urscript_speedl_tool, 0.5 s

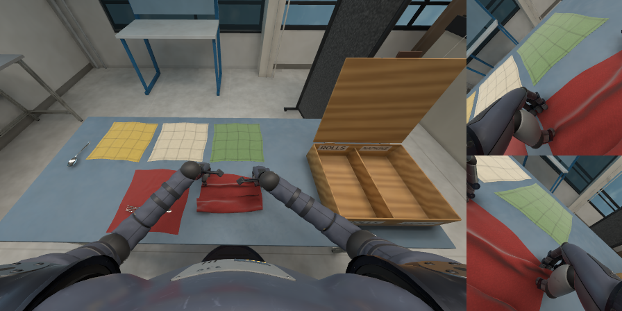R 111 700 345, 0 100 -4, -3 4 100, 15, tips 15 32 124, 21 62 125, 4 63 125, -13 61 122, -28 63 109. L -132 696 355, -1 99 -15, -7 -15 -99, 40, tips 15 -20 124, 21 -74 126, 4 -75 125, -13 -74 122, -28 -76 110. Base. Head 0 54. Camera 715, 0 81 58, 100 0 0

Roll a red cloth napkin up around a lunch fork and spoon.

speedl(in_tool([0.000, 0.006, 0.000, -0.09, 0.00, 0.00]), a=5) # right
rq_move(244) # right
set_thumb([0.002, 0.029, -0.009]) # right
set_index([0.000, -0.015, -0.005]) # right
set_middle([-0.001, -0.010, -0.004]) # right
set_ring([0.000, -0.011, 0.000]) # right
set_little([0.000, -0.011, 0.000]) # right
speedl(in_tool([0.000, 0.016, -0.004, -0.11, 0.00, 0.00]), a=5) # left
rq_move(93) # left
set_thumb([0.000, 0.014, 0.000]) # left
set_index([0.000, -0.023, -0.002]) # left
set_middle([0.000, -0.010, 0.000]) # left
set_ring([0.000, -0.014, 0.000]) # left
set_little([0.002, -0.014, -0.002]) # left
set_base([0.000, 0.000, 0.000])
set_head([0.00, 0.00])
